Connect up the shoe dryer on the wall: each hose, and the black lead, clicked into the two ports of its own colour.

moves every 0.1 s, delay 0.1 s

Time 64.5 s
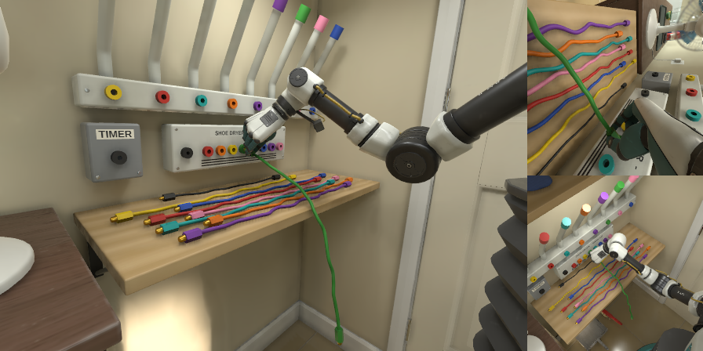C512 R492516433461569561434526429003t515534624i516559625m507545563r490543556l478542550e580508378

R498498499
R498498500
R498498501
hold
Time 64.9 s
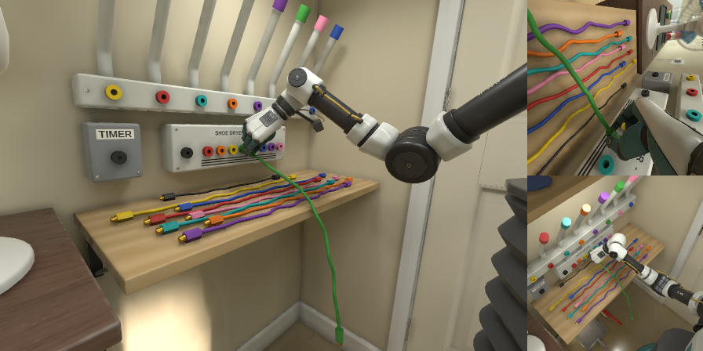C512 R492516433462569561434526429003t516534624i516559625m507545563r490543556l478542550e580508378

R498498501
hold
R498498499
hold
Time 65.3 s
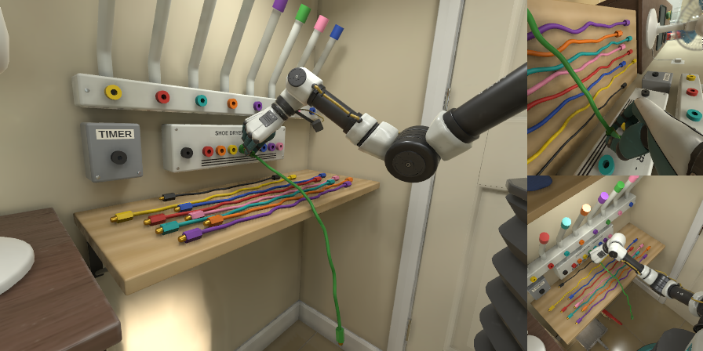C512 R492516433462569561434526429003t516534624i516559625m507545563r490543556l478542550e580508378

R498497499
R499497500
hold
hold
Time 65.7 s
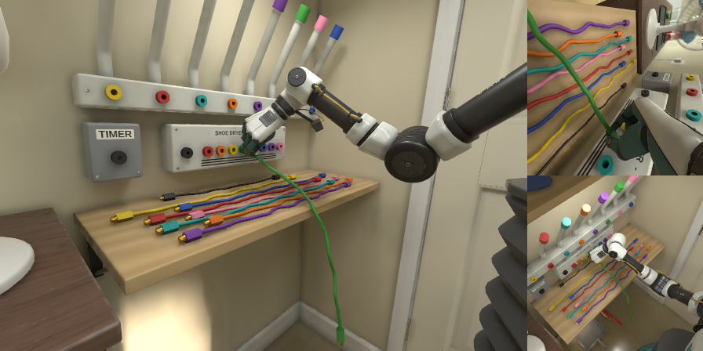C512 R492516433462569561434526429003t517534624i516559625m507545563r490543556l478542550e580508379

R498498499
R498497498
R499496498
R499496497
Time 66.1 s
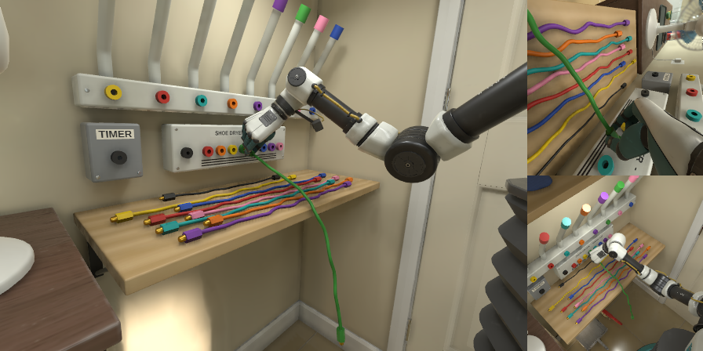C512 R491516432462569561434526429003t517534624i516559625m507545563r490543556l478542550e580508378

R500496497
R500496498
R500496498
R501496498
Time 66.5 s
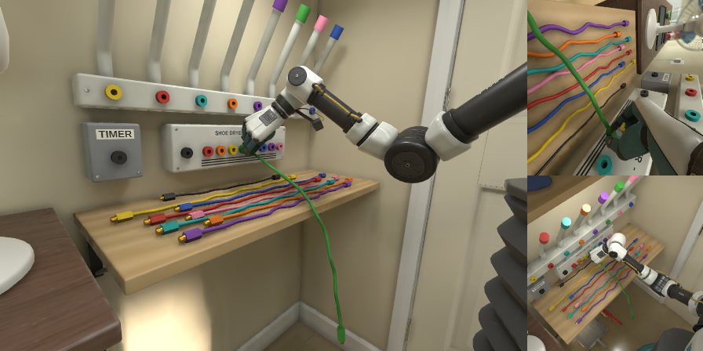C512 R491515432462569561434526429003t517534624i516559625m507545563r490543556l478542550e580508378

hold
R500497499
R498497500t502536481i507466481
Rt500530486i505471486r500500499
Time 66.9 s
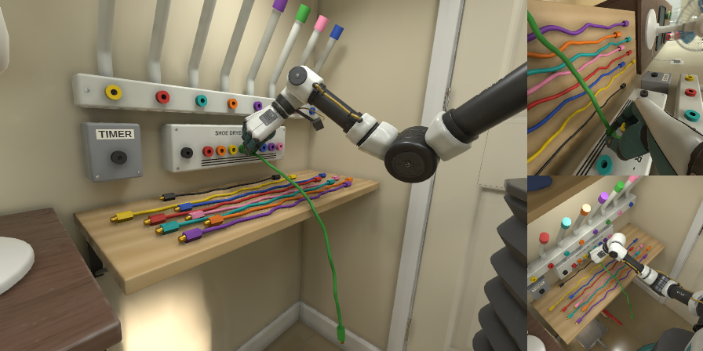C512 R492515432462569561434526429003t517534624i516559625m507545563r490543556l478542550e580508379

R498497500t501534483i506468483
R499497500t502537481i507465480
R499497500t502538479i507463478
R499497500
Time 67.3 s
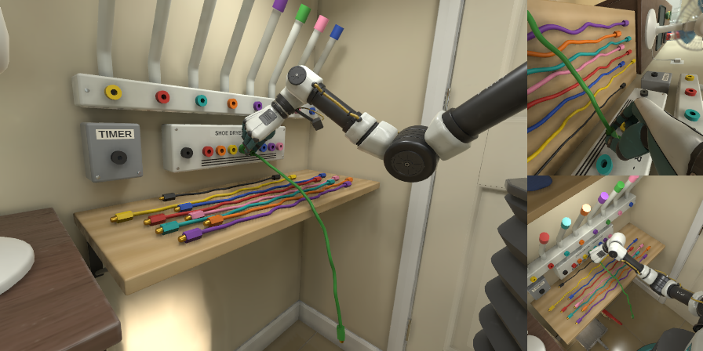C512 R491515432462569561434526429003t517535624i516559625m507545563r490543555l478542550e579508379

R500497500
R502497500
R502497501
R503497501
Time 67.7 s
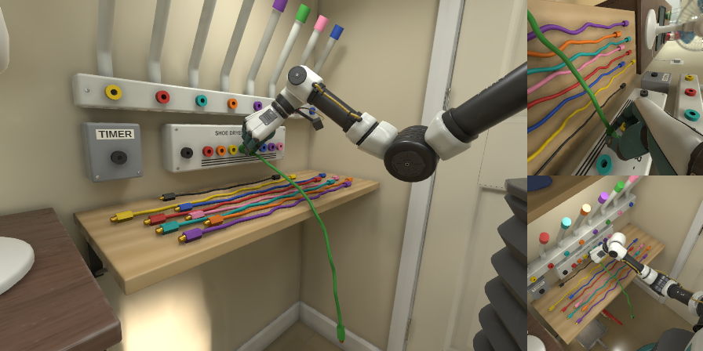C512 R492515433461569561434526429002t517535624i516560625m507545563r490543555l478542550e580508379

hold
R502498501
R501497502
hold
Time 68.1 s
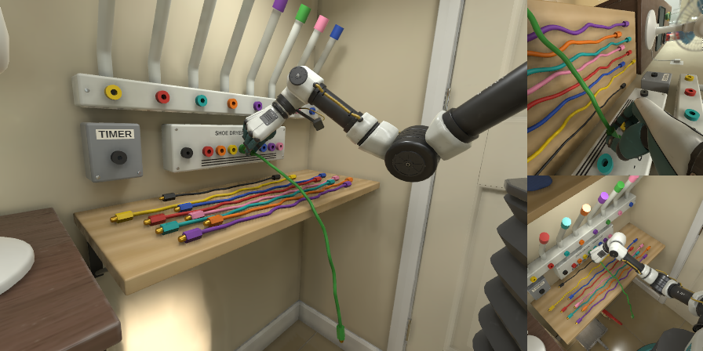C512 R492515433461569561435526429002t516535623i516560625m507545563r490543555l478542550e581508379

R500497501
R500497501
hold
R502498501
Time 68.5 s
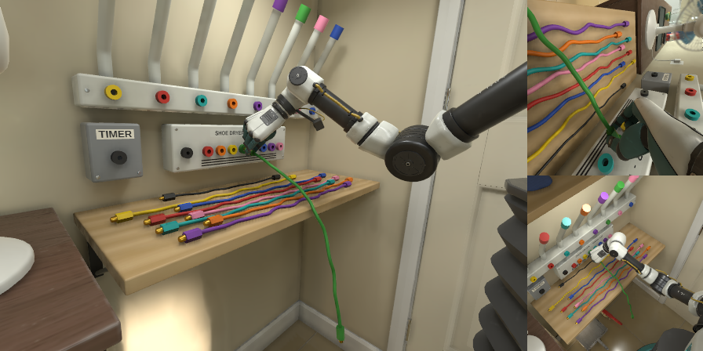C512 R492515433461570561435526429002t516535623i516560625m507545563r490543555l478542550e580508379

hold
hold
R502499499
R501499499
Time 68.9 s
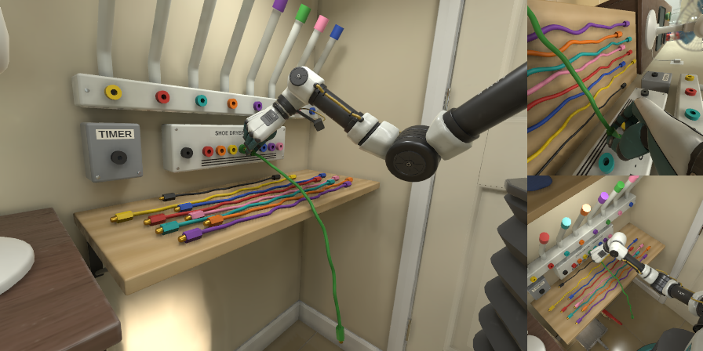C512 R492516433461569561434526429002t514536623i516560625m507545563r490543555l478542550e581508379

R500499500
Rt504531485i507467483
R499498501t504530486i506468484
R499498500t504534483i507465481
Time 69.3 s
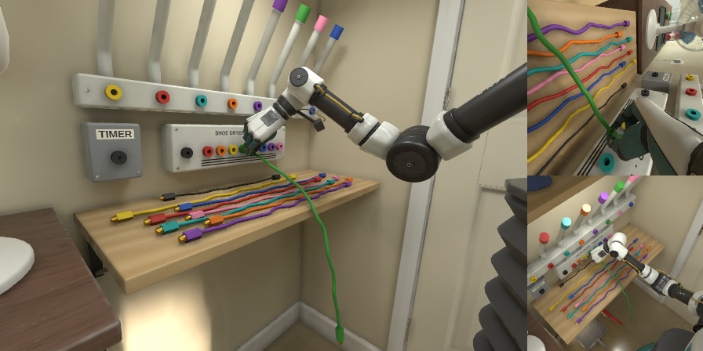C512 R492516433461569561434526429002t514535623i516560625m507545563r490543555l478542550e581508379

R498499500t505537480i508462478
hold
R500499499
R500500498
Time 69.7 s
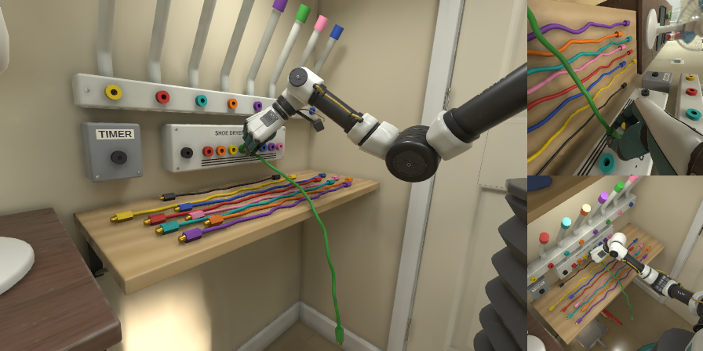C512 R492516433461569561434526429002t515535623i516560625m507545563r490543555l478542550e581508379

hold
R500500497
R499501496
R499501497
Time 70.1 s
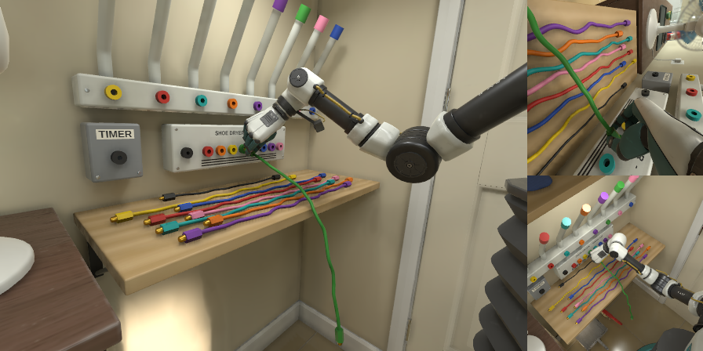C512 R492516433461569561434526429002t515535623i516560625m507545563r490543555l478542550e581508379

R498500499
hold
R498499500
hold
